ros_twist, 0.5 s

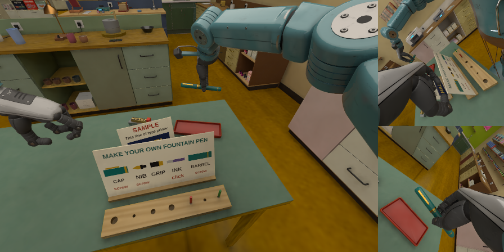R 667 -118 230, -12 -9 -99, 98 -14 -11, 9, tips 17 36 125, 22 61 126, 5 59 129. L 416 262 247, -1 0 -100, -23 97 1, 17, tips 17 -24 107, 17 -69 108, 6 -43 74. Base. Head -6 43. Camera 146 -8 523, 73 -7 -68, -10 -99 0

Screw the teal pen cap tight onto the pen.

right_twist: {linear: {x: 0.000, y: -0.003, z: -0.100}, angular: {x: -0.02, y: 0.00, z: 0.05}}
right_gripper: {position: 0.000}
right_thumb: {thumb_x: 0.000, thumb_y: 0.000, thumb_z: 0.000}
right_index: {index_x: 0.000, index_y: 0.000, index_z: 0.000}
right_middle: {middle_x: 0.000, middle_y: 0.000, middle_z: 0.000}
left_twist: {linear: {x: 0.000, y: 0.000, z: 0.000}, angular: {x: 0.00, y: 0.00, z: 0.00}}
left_gripper: {position: 0.017}
left_thumb: {thumb_x: 0.000, thumb_y: 0.000, thumb_z: 0.000}
left_index: {index_x: 0.000, index_y: 0.000, index_z: 0.000}
left_middle: {middle_x: 0.000, middle_y: 0.000, middle_z: 0.000}
cmd_vel: {linear: {x: 0.001, y: 0.000}, angular: {z: 0.000}}
head: {pan: 0.00, tilt: 0.00}
